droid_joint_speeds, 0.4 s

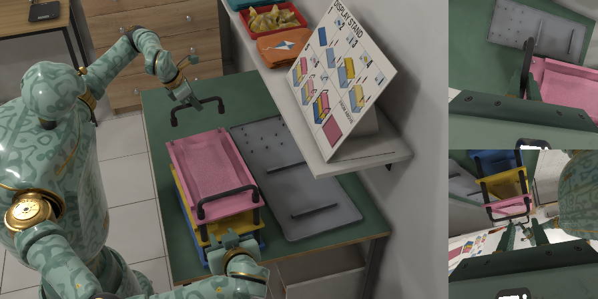R joints 97 55 -80 70 -67 115 -124, 525 -252 317, -26 87 -43, -96 -29 0, 35. L joints 116 60 -81 132 125 -125 131, 460 265 322, 45 14 -88, 30 -95 0, 13. Torso joints 254. Base. Camera 575 -957 1237, -3 74 -67, 100 -2 -7

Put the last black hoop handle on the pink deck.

[0.00, 0.00, 0.00, 0.00, 0.00, 0.00, 0.00, 0.69, 0.09, -0.22, -0.11, 0.07, 0.05, -0.01, 0.30, 1.00, 0.000, 0.000, 0.000, 0.000]
